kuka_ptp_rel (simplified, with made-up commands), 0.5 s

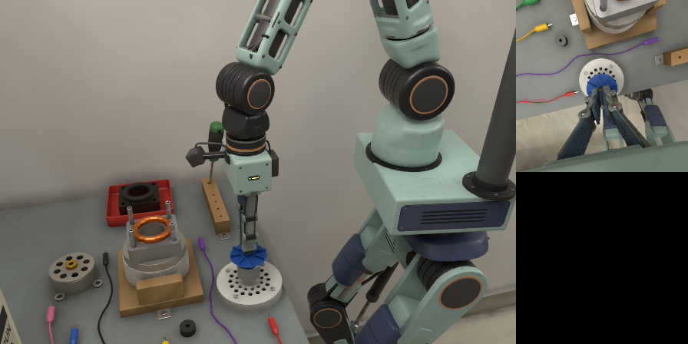R joints -6 18 21 129 -11 34 24, 356 155 121, 0 1 -100, 20 -98 -1, 7. Torso joints 386. Base. Camera 385 810 642, -6 -86 -51, -100 7 0

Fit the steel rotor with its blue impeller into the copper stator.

PTP_REL {A1 2.79, A2 -7.33, A3 2.30, A4 -2.77, A5 5.34, A6 9.46, A7 -4.97}
GRIP(0.0)
